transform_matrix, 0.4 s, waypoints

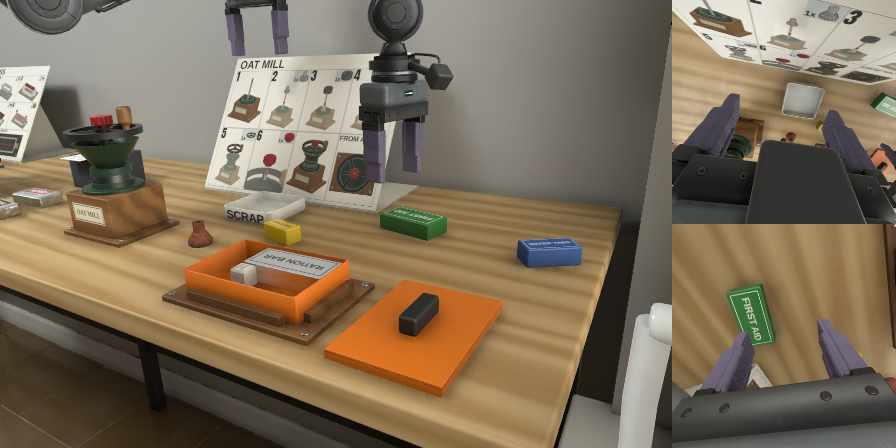R 441 -354 110, -1 1 -100, -97 24 1, 71. L 568 -13 285, 0 0 -100, 0 -100 0, 94. Base. Camera -223 -679 285, 79 51 -33, 53 -85 -5
right matrix: -0.237 -0.971 -0.010 0.441 -0.971 0.237 0.006 -0.354 -0.004 0.011 -1.000 0.110; gripper: 0.071
left matrix: 1.000 0.000 0.001 0.568 0.000 -1.000 0.001 -0.013 0.001 -0.001 -1.000 0.285; gripper: 0.094
base: 0.000 0.000 0.000

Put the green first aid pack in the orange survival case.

right matrix: -0.262 -0.965 0.001 0.489 -0.965 0.262 -0.003 -0.363 0.003 -0.001 -1.000 0.087
left matrix: 1.000 0.000 0.000 0.568 0.000 -1.000 0.000 -0.013 0.000 0.000 -1.000 0.285
